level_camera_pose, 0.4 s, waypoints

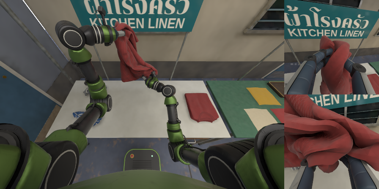R 36 494 540, -26 15 95, 97 0 26, 0, tips 0 -8 146, 12 6 147, -12 8 148. L -124 213 536, 20 29 93, 98 0 -21, 2, tips 0 15 146, 12 -4 148, -12 -5 147. Base. Head 0 55. Camera 1768, 0 82 57, 100 0 0
R509624385474515595597500526000t500500500i500500500m500500500 L469553384520529593598500479002t500500500i500500500m500500500 B500500500 E500500

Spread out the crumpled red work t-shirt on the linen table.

R521601387476517596597501524000t500535476i500473484m500471483 L464561386516537591598500482000t500464478i500528483m500526485
